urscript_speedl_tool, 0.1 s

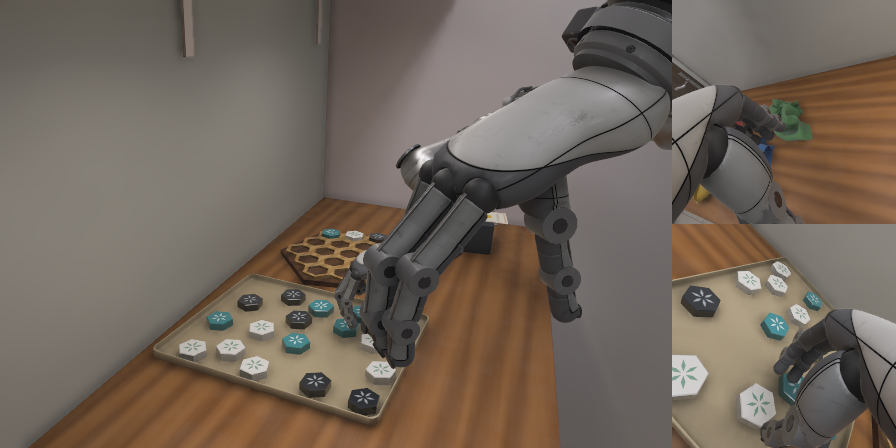R 81 462 782, 0 100 1, -100 0 10, 49, tips 13 18 135, 26 83 136, 7 84 136, -10 43 71. L 92 163 293, 0 100 0, 95 0 32, 104, tips 9 10 133, 25 -112 135, 6 -113 135, -11 -113 131. Base. Camera 514, 2 36 93, 100 -4 0

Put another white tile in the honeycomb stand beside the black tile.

speedl(in_tool([0.011, -0.006, 0.011, 0.02, 0.08, -0.06]), a=5) # right
rq_move(135) # right
set_thumb([0.000, 0.000, 0.000]) # right
set_index([0.000, 0.000, 0.000]) # right
set_middle([0.000, 0.000, 0.000]) # right
set_ring([0.000, 0.000, 0.000]) # right
speedl(in_tool([0.000, 0.000, 0.000, 0.00, 0.00, 0.00]), a=5) # left
rq_move(0) # left
set_thumb([0.000, 0.000, 0.000]) # left
set_index([0.000, 0.000, 0.000]) # left
set_middle([0.000, 0.000, 0.000]) # left
set_ring([0.000, 0.000, 0.000]) # left
set_base([0.000, 0.000, 0.00])
